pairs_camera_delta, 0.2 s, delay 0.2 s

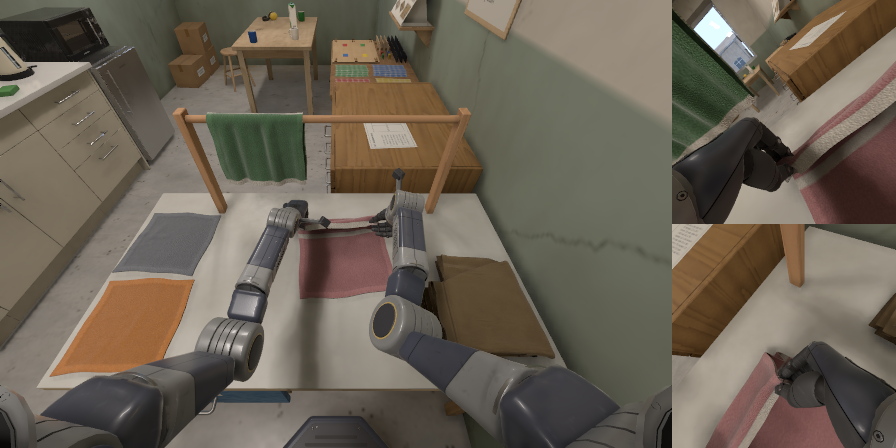R 125 -9 869, -64 17 75, 77 14 63, 0, tips 15 43 124, 22 53 126, 3 49 126, -12 47 122, -28 49 109. L -109 -3 895, 1 48 88, -5 88 -47, 0, tips 13 -37 124, 22 -50 126, 3 -51 125, -12 -47 121, -28 -49 109. Base. Head 0 48. Camera 1535, 0 -67 -75

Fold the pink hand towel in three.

R: position x=-2 y=-38 z=-13 rotation rx=+1.7 ry=+0.0 rz=+0.0 thumb thumb_x=+7 thumb_y=+42 thumb_z=-27 index index_x=-4 index_y=-26 index_z=-14 middle middle_x=+3 middle_y=-14 middle_z=-9 ring ring_x=+0 ring_y=+0 ring_z=+0 little little_x=+0 little_y=+0 little_z=+0 | L: position x=-2 y=-29 z=-17 rotation rx=+6.9 ry=+0.5 rz=+0.1 grip=+1 thumb thumb_x=+8 thumb_y=-42 thumb_z=-24 index index_x=-5 index_y=+26 index_z=-14 middle middle_x=+2 middle_y=+13 middle_z=-7 ring ring_x=+0 ring_y=+0 ring_z=+0 little little_x=+0 little_y=-1 little_z=+0 | base forward=+0 left=+0 turn_left=+0.0 | head pan=+0.1 tilt=+0.0
